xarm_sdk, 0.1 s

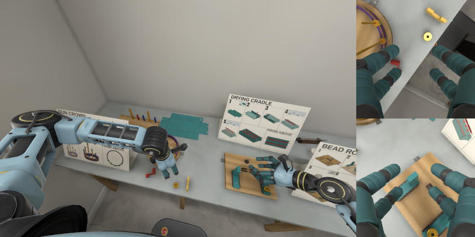R 419 -271 182, 48 57 -67, 76 -65 0, 38, tips 18 -27 131, 19 27 131, -19 27 131, -19 -27 131. L 341 98 192, 10 -12 -99, -85 -52 -2, 42, tips 19 29 131, 19 -29 131, -19 -29 131, -19 29 131. Base. Camera 131 16 732, 66 14 -74, 21 -98 0
right.set_servo_cartesian([419.3, -271.3, 181.7, 180.0, -47.9, 49.8])
right.set_gripper_position(292)
right.move_thumb(18.4, -27.2, 130.7)
right.move_index(18.6, 27.4, 130.7)
right.move_middle(-18.6, 26.9, 131.1)
right.move_ring(-18.6, -26.8, 130.9)
left.set_servo_cartesian([340.9, 97.7, 192.4, -178.8, -9.1, -58.5])
left.set_gripper_position(317)
left.move_thumb(18.6, 29.0, 131.1)
left.move_index(18.6, -28.8, 131.1)
left.move_middle(-18.6, -28.8, 131.1)
left.move_ring(-18.6, 28.8, 131.1)
base.move(0.0, 0.0, 0.0)

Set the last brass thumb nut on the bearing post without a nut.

right.set_servo_cartesian([419.0, -271.0, 181.7, 180.1, -48.1, 49.7])
right.set_gripper_position(291)
right.move_thumb(18.6, -27.7, 130.7)
right.move_index(18.6, 27.2, 130.7)
right.move_middle(-18.6, 26.5, 131.0)
right.move_ring(-18.6, -26.5, 130.7)
left.set_servo_cartesian([323.4, 88.7, 126.1, -179.6, -4.2, -54.2])
left.set_gripper_position(321)
left.move_thumb(18.6, 29.3, 131.4)
left.move_index(18.6, -29.1, 131.2)
left.move_middle(-18.6, -29.1, 131.2)
left.move_ring(-18.6, 29.0, 131.2)
base.move(0.1, 0.0, 0.0)
